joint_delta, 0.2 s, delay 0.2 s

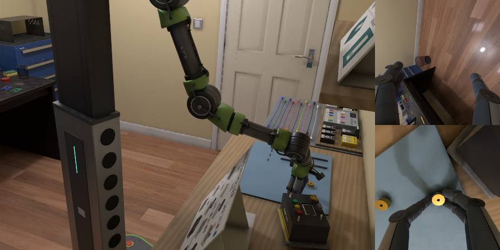R joints 66 14 63 40 -63 104, 334 -643 876, 0 1 -100, -100 8 0, 18, tips 0 -18 146, 12 18 147, -12 17 147. L joints 81 -1 88 0 -83 -46, 217 647 917, 54 41 -74, -62 -40 -67, 126, tips 0 75 145, 12 -74 147, -12 -74 147. Torso joints 822. Base. Camera -751 -1027 1620, 69 59 -41, 66 -75 3

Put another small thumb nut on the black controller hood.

R500500499500500500482t500510495i500493497m500493496
